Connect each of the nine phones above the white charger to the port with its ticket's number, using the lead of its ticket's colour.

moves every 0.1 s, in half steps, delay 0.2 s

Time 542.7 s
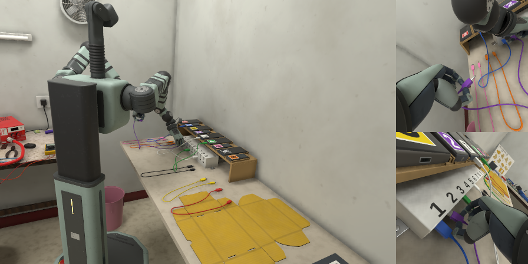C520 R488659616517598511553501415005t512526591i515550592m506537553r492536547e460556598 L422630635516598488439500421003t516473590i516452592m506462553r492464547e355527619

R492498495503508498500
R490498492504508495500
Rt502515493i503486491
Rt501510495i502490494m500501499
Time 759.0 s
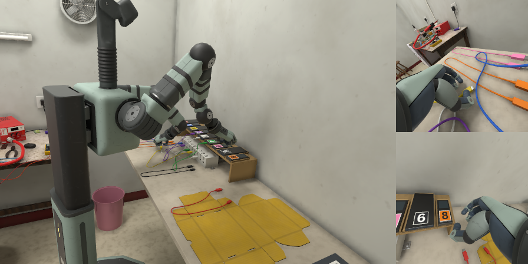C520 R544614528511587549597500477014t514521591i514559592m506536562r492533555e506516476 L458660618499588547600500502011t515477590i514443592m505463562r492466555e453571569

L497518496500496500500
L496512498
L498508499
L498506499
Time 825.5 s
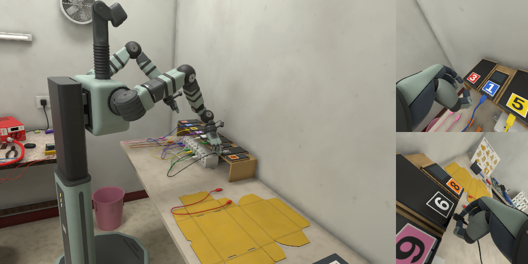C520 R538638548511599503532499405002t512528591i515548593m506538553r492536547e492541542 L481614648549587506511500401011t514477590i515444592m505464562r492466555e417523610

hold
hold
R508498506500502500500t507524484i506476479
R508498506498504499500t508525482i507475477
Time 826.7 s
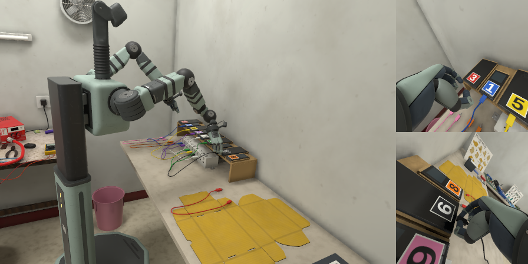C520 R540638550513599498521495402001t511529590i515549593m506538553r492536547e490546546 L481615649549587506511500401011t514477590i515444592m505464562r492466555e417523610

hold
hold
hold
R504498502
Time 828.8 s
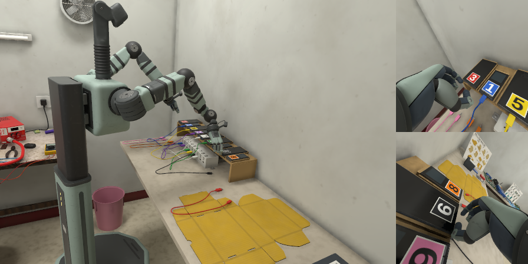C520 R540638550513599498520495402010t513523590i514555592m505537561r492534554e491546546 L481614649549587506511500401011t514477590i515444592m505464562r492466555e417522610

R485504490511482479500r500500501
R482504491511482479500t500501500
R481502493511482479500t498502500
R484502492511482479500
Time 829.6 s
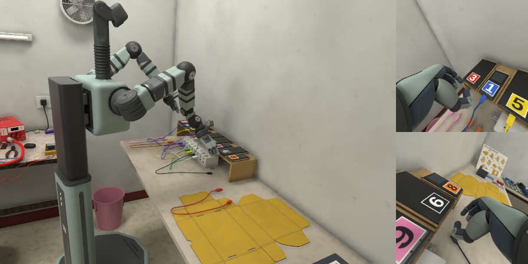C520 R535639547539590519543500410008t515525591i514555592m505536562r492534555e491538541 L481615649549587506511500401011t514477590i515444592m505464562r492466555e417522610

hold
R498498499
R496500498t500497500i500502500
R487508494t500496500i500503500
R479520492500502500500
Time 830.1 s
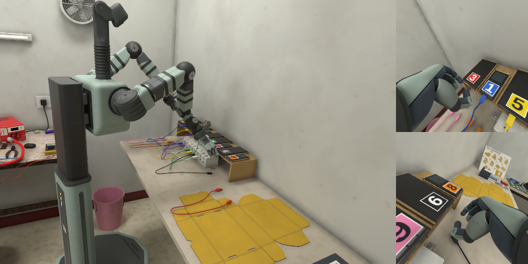C520 R535640547542588521545500411008t514525591i514555592m505536562r492534555e490538542 L481615649549587506511500401011t514477590i515444592m505464562r492466555e417522610

R479536494502514496500
R479548496503528495500
R482550500502532492500
R485548499502530492500
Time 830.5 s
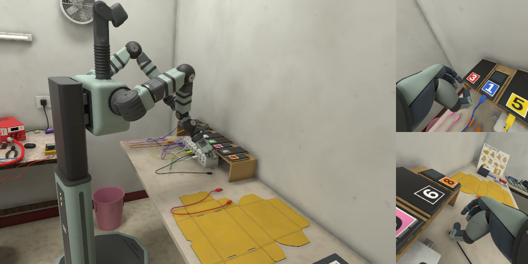C520 R531644546544588520541500409013t514521591i514558592m505536562r492534555e490542544 L481614648549587506511500401011t514477590i515444592m505464562r492466555e417522610

R487538500503526495500
R489526499502518496500
R494514499
R498504499500502500500
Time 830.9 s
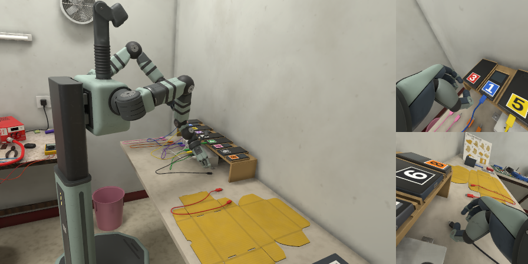C520 R529655546551585511520500402013t514521591i514558592m505536562r492534555e490555550 L481615649549587506511500401011t514477590i515444592m505464562r492466555e417522610

hold
hold
hold
hold
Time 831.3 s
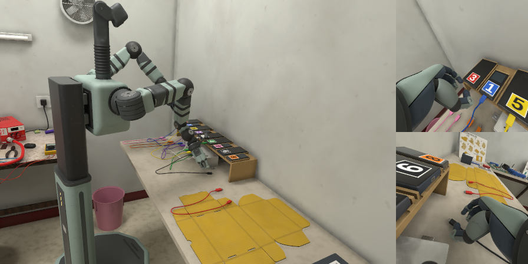C520 R528657546552585509516500401013t514521591i514558592m505536562r492534555e490557550 L481615649549587506511500401011t514477590i515444592m505464562r492466555e417522610

R499498497
R499496497
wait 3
R504508497500504500500t500501500i500499500
R506516496500508500500
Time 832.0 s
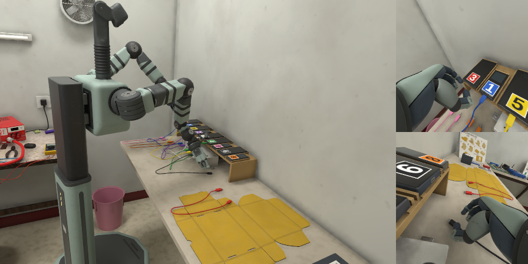C520 R528656546552585509516500401013t514521591i514558592m505536562r492534555e490557550 L481615649549587506511500401011t514477590i515444592m505464562r492466555e417522610

R506522496500510500500
R508526497501508498500
R504524497
R499516497500502500500
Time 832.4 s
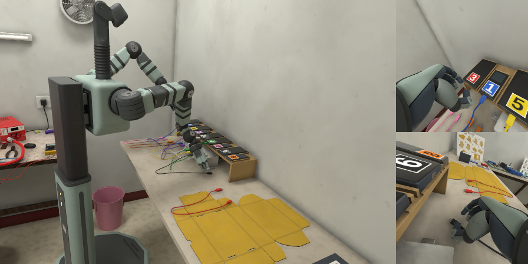C520 R529660545552585506511500401012t515522591i514557592m505536562r492534555e490560550 L481615649549587506511500401011t514477590i515444592m505464562r492466555e417522610

R498510499
R498508499
R498506499
R498504499
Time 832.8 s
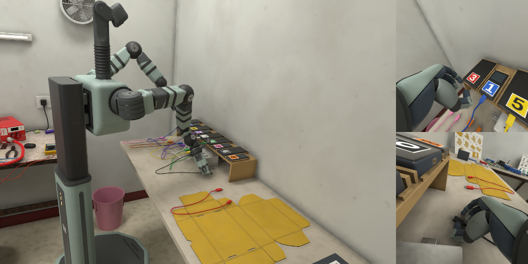C520 R530664545553585505509500400012t515522591i514557592m505536562r492534555e490565551 L481615649549587506511500401011t514477590i515444592m505464562r492466555e417522610

hold
hold
Rt500501500i500498500
Rt500504500i500495500
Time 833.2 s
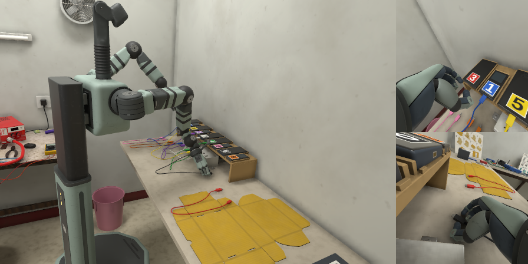C520 R530665545553585505509500400012t515522591i514557592m505536562r492534555e490566551 L481615649549587506511500401011t514477590i515444592m505464562r492466555e417522610

hold
Rt500504500i501495500
Ri501495500
Ri501495500
Rt500502500i500495500
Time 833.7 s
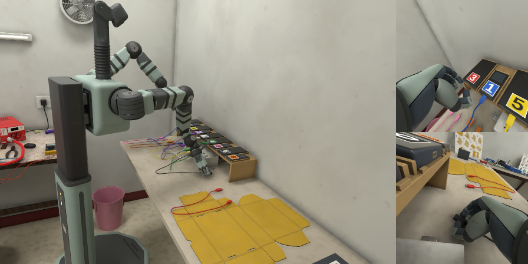C520 R530665545553585505509500400006t515525591i515552592m505536562r492534555e490566551 L481615649549587506511500401011t514477590i515444592m505464562r492466555e417522610

Rt500498499i500499499
Rt500501498i500497498m500500499r500500499
Rt501504497i501496497m500500497r500500497
R496498498500498500500
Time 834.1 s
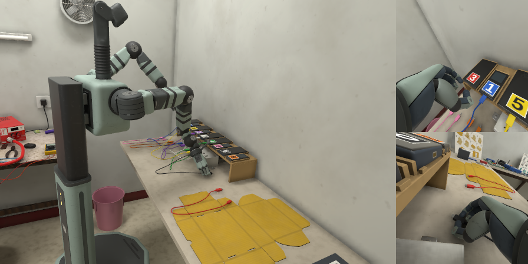C520 R530665545553585505509500400003t515526591i515548592m505536562r492534555e490566551 L481615649549587506511500401011t514477590i515444592m505464562r492466555e417522610

R487498494500490500500t501505498i501496498m500500497
R478498491500482500500m500500497r500500498
R470498488500476500500r500500498
R468498484500472500500t500504499m500500497r500500498
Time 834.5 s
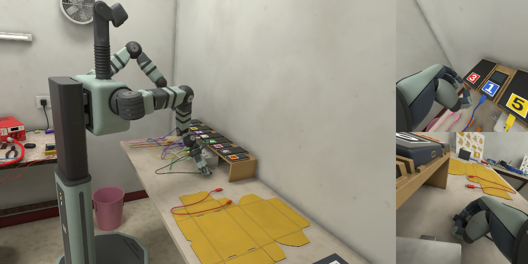C520 R529665545552585507512500401002t515527590i516548591m505536559r492534553e490565551 L481615649549587506511500401011t514477590i515444592m505464562r492466555e417522610

R466498483500468500500r500500498
R468496484500470500500
R473496487500476500500i500495498m500500498r500501498
R480498490500482500500t500503499i500496499
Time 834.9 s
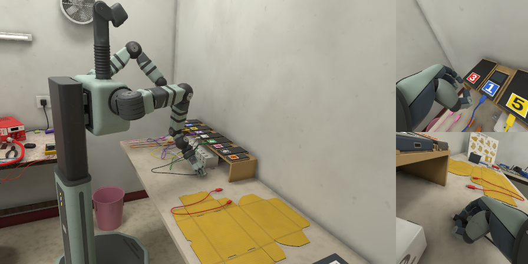C520 R522665542550585517533500406002t515527590i516548591m505537556r492534550e489563552 L481615649549587506511500401011t514477590i515444592m505464562r492466555e417522610

R487498494500490500500t500501500i500499500m500500499r500499500
R495498497t500499500i500501500m500500501r500499501
hold
Ri500501499
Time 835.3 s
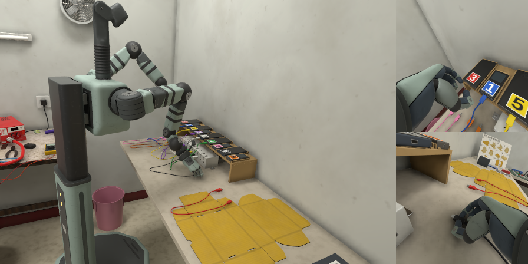C520 R518665540547585524546500411003t515527590i515548592m505537554r492534549e488563553 L481615649549587506511500401011t514477590i515444592m505464562r492466555e417522610

Rt500499499i500501499
Rt500496500i500503500
Rt500495500i500507500m500500502r500500502
Rm500500505r500500504
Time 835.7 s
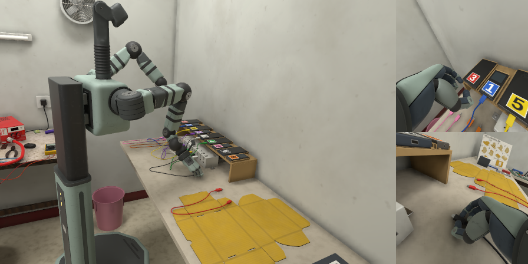C520 R518665540547585524546500411004t515526590i515549591m505537555r492534550e488563553 L481615649549587506511500401011t514477590i515444592m505464562r492466555e417522610

Rt500500501i499504500m500500505r500500504
Rt500501500m500500504r500500504
R496490498499500502500m500500503
R493482496
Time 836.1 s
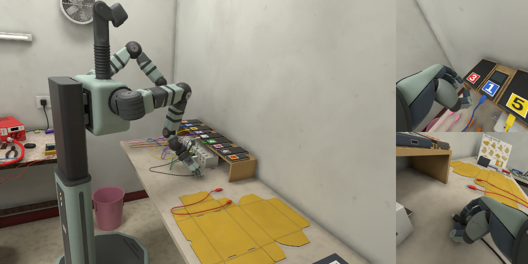C520 R518665540547585524546500411012t515521590i515556591m505536559r492534553e488563553 L481615649549587506511500401011t514477590i515444592m505464562r492466555e417522610

R487484494498500504500
R486488493498500504500
R489494495
R496498496
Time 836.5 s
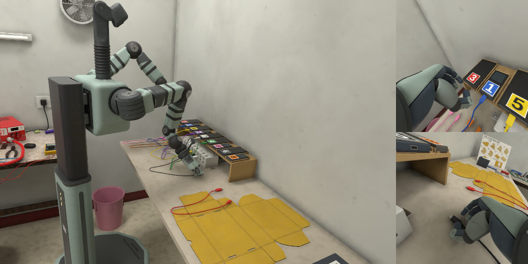C520 R517662540545586523546500411011t514522590i514556591m505536562r492534555e488560553 L481615649549587506511500401011t514477590i515444592m505464562r492466555e417522610

hold
hold
R503502504500514500500
R508506506500526500500
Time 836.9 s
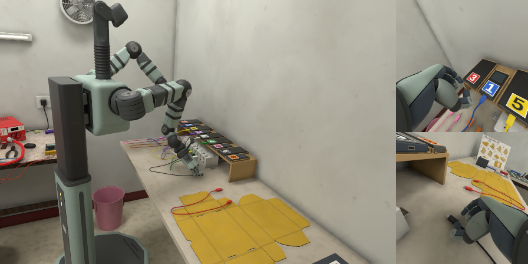C520 R516662539545586523546500411011t514522590i514556591m505536562r492534555e488559553 L481615649549587506511500401011t514477590i515444592m505464562r492466555e417522610

R506510505500524500500
R501514503500516500500
R498512499
R498508499
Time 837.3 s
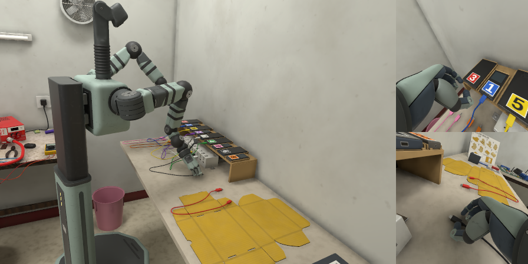C520 R517664540547587516532500405011t514522590i514556591m505536562r492534555e488560552 L481615649549587506511500401011t514477590i515444592m505464562r492466555e417522610

R497506496
R498504499
hold
hold
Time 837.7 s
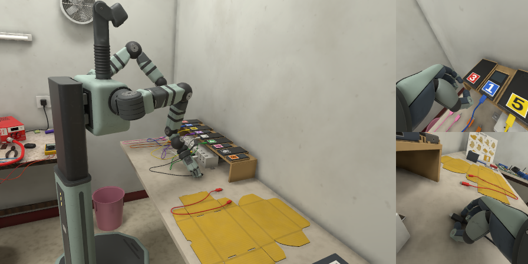C520 R517666540548587515530500405011t514522590i514556591m505536562r492534555e488563553 L481615649549587506511500401011t514477590i515444592m505464562r492466555e417522610

Rt500501500i500498500
Rt500505500i501495500
hold
Ri501495500
Ri500495500
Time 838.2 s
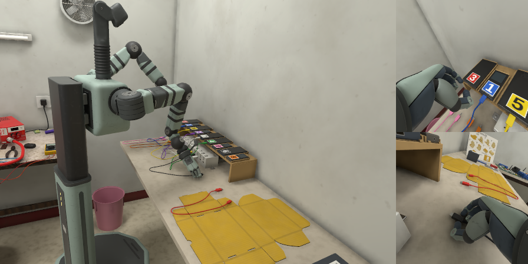C520 R517666540548587515530500405008t515524590i515553592m505536562r492534555e488563553 L481615649549587506511500401011t514477590i515444592m505464562r492466555e417522610

Rt500502500i500495500
Rt500500501i500499500
Rt500500499i500499498
Rt500502498i501496497m500500498r500500498
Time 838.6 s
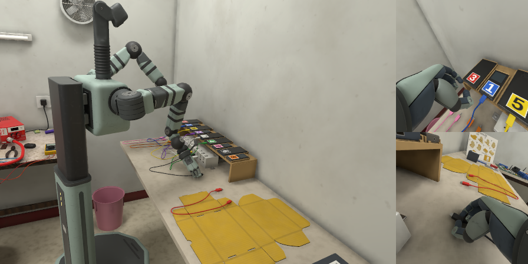C520 R517666540548587515530500405003t515527590i515549592m505536562r492534555e488563553 L481615649549587506511500401011t514477590i515444592m505464562r492466555e417522610

Rt500503498m500500497
Rt501504499i501495499r500500497
Rm500500497
Rt501505499m500500497r500500498
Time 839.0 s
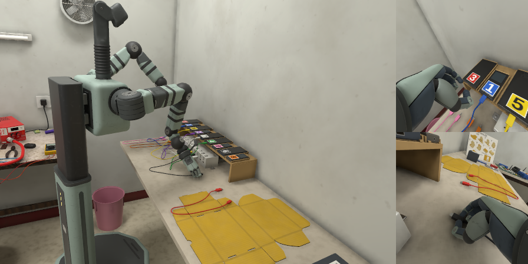C520 R517666540548587515530500405003t515527590i516548591m505536560r492534554e488563553 L481615649549587506511500401011t514477590i515444592m505464562r492466555e417522610

Ri500495498r500500498
R499500497m500500497r500500498
hold
Rt500505498i501495498m500500498r500500498
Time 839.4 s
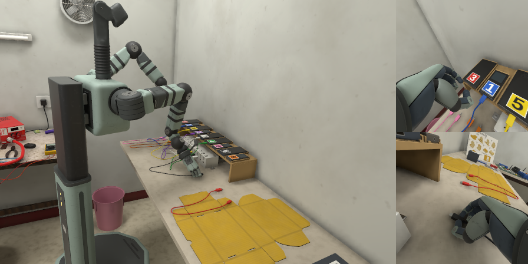C520 R517666540548587515530500405002t515527590i515548592m505536557r492534551e488563553 L481615649549587506511500401011t514477590i515444592m505464562r492466555e417522610

hold
Rm500501498r500501498
R498500499t500508496i501493496m500501499
Rt501516492i503486491m500501500r500502500
Rt503524485i505479484
Rt504525483i506478481r500501500
Rt504526482i506477480m500500499r500501499
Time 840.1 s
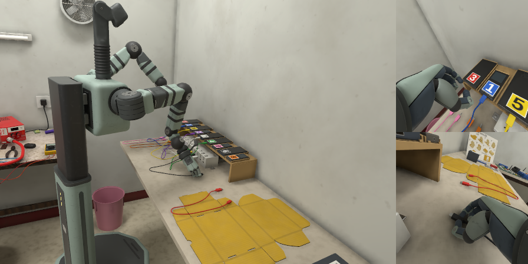C520 R517666540548587515530500405002t515527590i515547592m505537554r492535548e488563553 L481615649549587506511500401011t514477590i515444592m505464562r492466555e417522610

hold
hold
Rr500500499
hold
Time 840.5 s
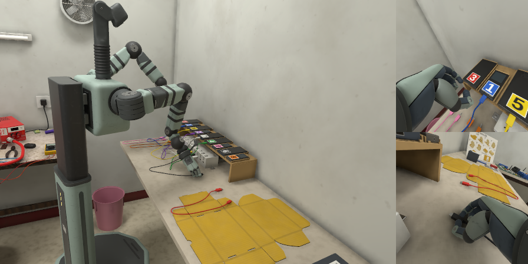C520 R517666540548587515530500405002t515528591i515548592m505538553r492536548e488563553 L481615649549587506511500401011t514477590i515444592m505464562r492466555e417522610

hold
Rt502522485i505479483m500500499
Rt502518489i504482488m500501499
R499502497t501514492i503486491
Rt500510495i502489494
Rt500509496i502491495
R498504499t500507497i501492496
Rt500506497i500493496
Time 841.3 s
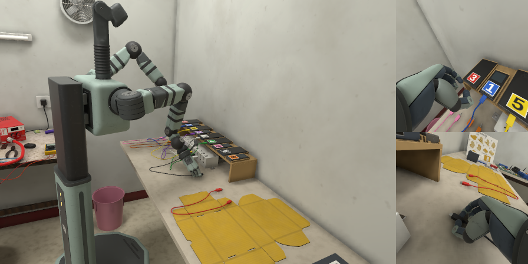C520 R517666540548587515530500405003t515528591i516548592m505538552r492536547e488563553 L481615649549587506511500401011t514477590i515444592m505464562r492466555e417522610

Ri500494497
R498504499t500505498
Ri501495497m500499501
Ri501495498r500500501
Rt500505499m500499502
Rt500503499i501496498m500500501
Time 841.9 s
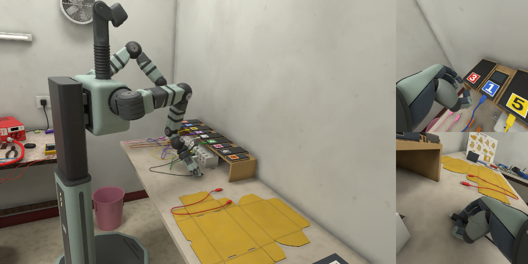C520 R517666540548586515530500405003t515527590i515547592m505538553r492536547e488563553 L481615649549587506511500401011t514477590i515444592m505464562r492466555e417522610

R498502499t500501500i500499500m500501500
R498500499t500499500i499500500r500500499
Ri500501500m500500499
R498498499499500502500t500499500i500501500
R496494498496500513500t500499500i500502500
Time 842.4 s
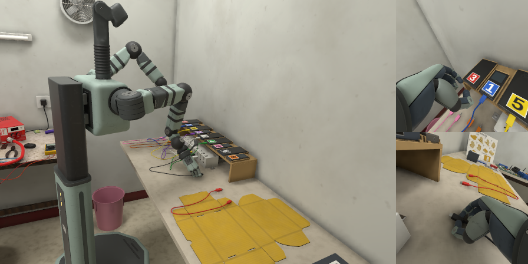C520 R517666540548587515530500405004t515526590i515548592m505538553r492536547e488563553 L481615649549587506511500401011t514477590i515444592m505464562r492466555e417523610

R495490497491500527500t500496500i500504500
R495490497490500533500t499494500i499508499m500499503r500499502
R496490498490500533500t499496500m500500505r500499504
R496490498490500533500t500499500i499504500m500500505r500499504
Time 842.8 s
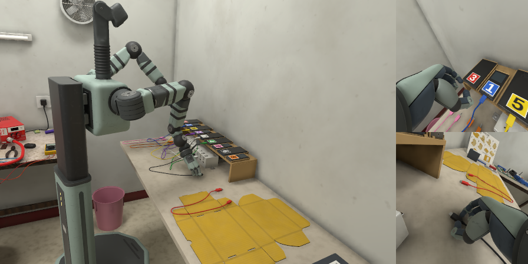C520 R516665540536593511530500405008t515523590i515551592m505538553r492536547e490559550 L481615649549587506511500401011t514477590i515444592m505464562r492466555e417522610

R494490499491500531500t500502500m500500505r500499505
R496492500495500520500m500500504r500499504
Rm500499504r500499504
hold
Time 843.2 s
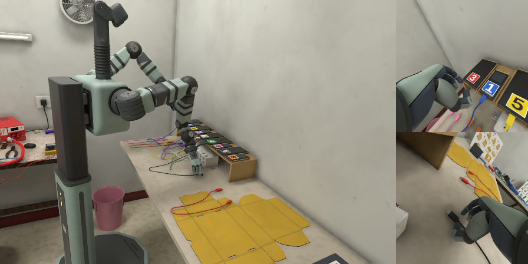C520 R515663539513599504530500405012t514522590i514557592m505537559r492535552e494554545 L481615649549587506511500401011t514477590i515444592m505464562r492466555e417522610

hold
R503502499500508500500i500499500
R504506500500516500500t500503499i500496498m500500499r500500499
R504508500500516500500t500501500i500499499m500501500r500500501
R503506499500510500500m500500501
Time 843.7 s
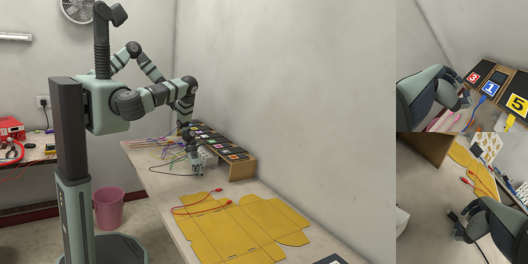C520 R515663539512599504530500404011t514522590i514557592m505536562r492534555e495553545 L481615649549587506511500401011t514477590i515444592m505464562r492466555e417522610

R501506498500506500500i500501501m500500501r500500501
R498506499
R498504499
R498504499
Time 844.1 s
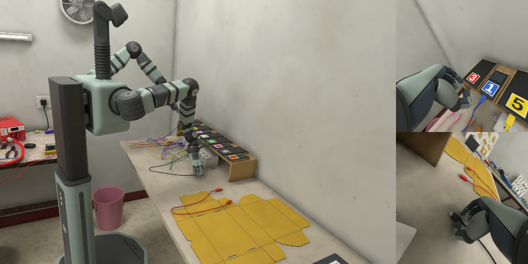C520 R516665540512599503520500402009t514524590i515555591m505536562r492534556e496556544 L481615649549587506511500401011t514477590i515444592m505464562r492466555e417522610

hold
hold
hold
hold
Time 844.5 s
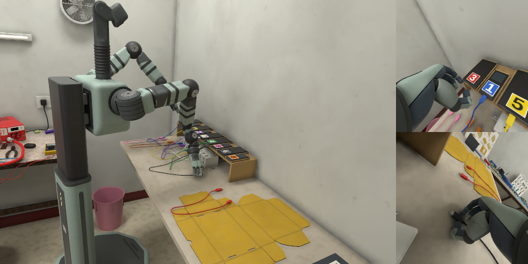C520 R516666540512599503519500402009t514523590i515555591m505536562r492534556e496557544 L481615649549587506511500401011t514477590i515444592m505464562r492466555e417522610

R498502499
hold
Ri499501500
Rt501501500i500499500
R498502499t500505500i500495500
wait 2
Ri500496501
Ri500496501
Rt500497500i500499500
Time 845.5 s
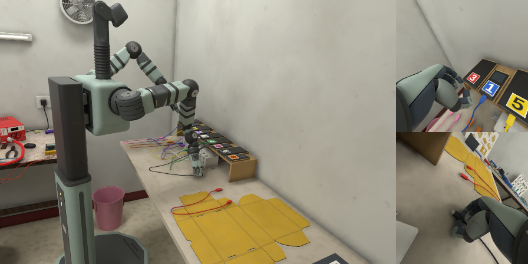C520 R516666540512599503519500402003t514528590i515551591m505536562r492534556e496557544 L481615649549587506511500401011t514477590i515444592m505464562r492466555e417522610

Rt500500499i500498499m500500499r500500499
Rt501503498i501497498m500500497r500500497
hold
Rt501504499i501496499m500500497
Rm500500497r500500498
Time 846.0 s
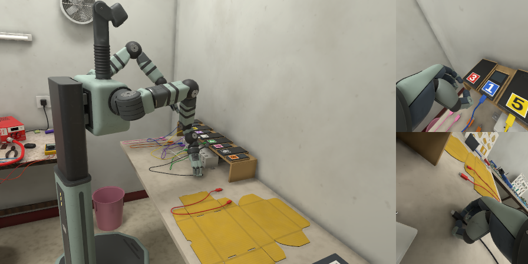C520 R516666539512599503519500402003t514527590i515549591m505536561r492534555e496557544 L481615649549587506511500401011t514477590i515444592m505464562r492466555e417522610

Rt500504499r500500498
Rm500500497r500500498
Rr500500498
Rm500500497r500500498
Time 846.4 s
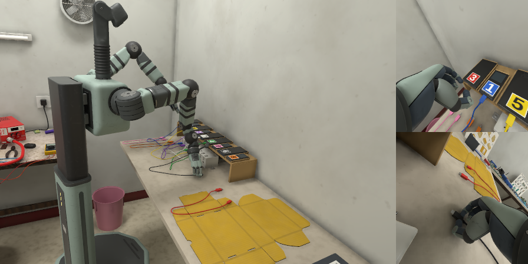C520 R516666540512599503519500402002t515528590i516549591m505536557r492534551e496557544 L481615649549587506511500401011t514477590i515444592m505464562r492466555e417522610

hold
Rt501507497i501494497m500501498r500501498
R498502499t502514494i502487493m500501500r500501499
Rt503521488i504481487
Rt503522486i504480485m500501500r500501499
Ri504479485m500500499
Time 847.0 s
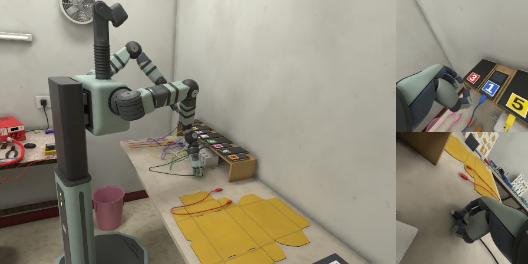C520 R516666540512599503519500402002t515528590i516549591m505537554r492535548e496557544 L481615649549587506511500401011t514477590i515444592m505464562r492466555e417522610

hold
Rm500500499
Rr500501499
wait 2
Rt503519489i504482488
Rt502514492i503486491m500500499
Rt502511494i502488493
